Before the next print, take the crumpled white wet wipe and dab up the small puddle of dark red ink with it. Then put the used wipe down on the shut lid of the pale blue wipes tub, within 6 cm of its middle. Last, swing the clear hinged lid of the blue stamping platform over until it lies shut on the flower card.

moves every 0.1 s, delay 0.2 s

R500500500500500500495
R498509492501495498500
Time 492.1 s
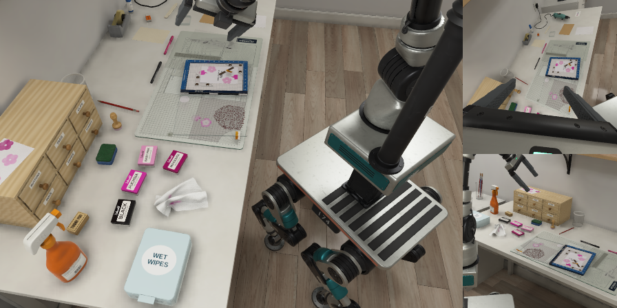C552 R481626448463573557592539511128e592557424

R496523480502487496495
R493539466503479493500
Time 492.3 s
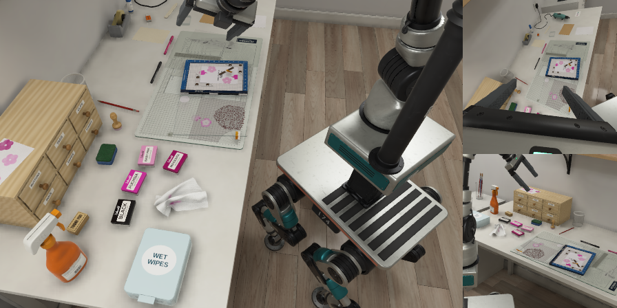C552 R481626448463573557592539511123e592557424

R492550457503473492494
R491556452503470491500
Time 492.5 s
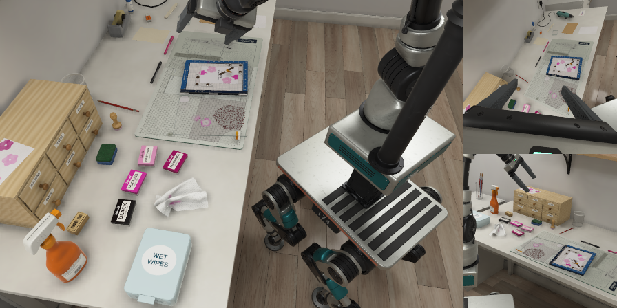C552 R480630444460573555592536518118e592557424

R492559450503468490494
R492559450503467490500
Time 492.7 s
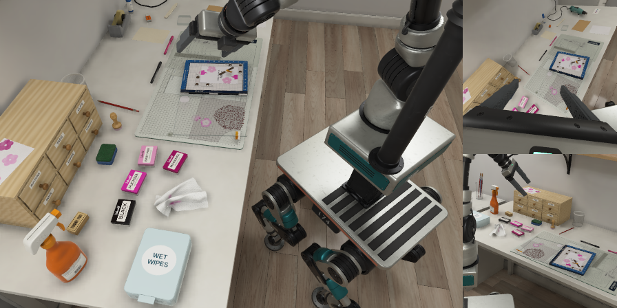C552 R479638437456574550589531533112e592558423

R492559449503467490494
R492559449503468490500
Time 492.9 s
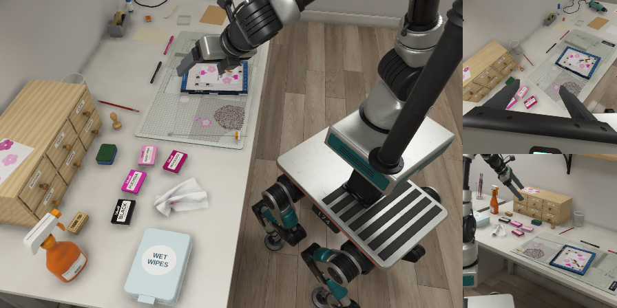C552 R478645431452576545585527545106e590558422

R493559449504468490494
R493559449504468490500
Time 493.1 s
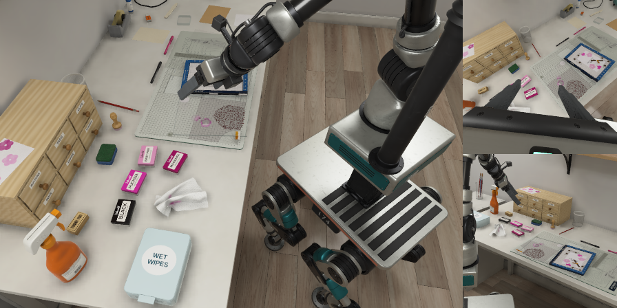C552 R476658421449578535574519565100e587559421

R494559449503467490494
R494559449503468490500
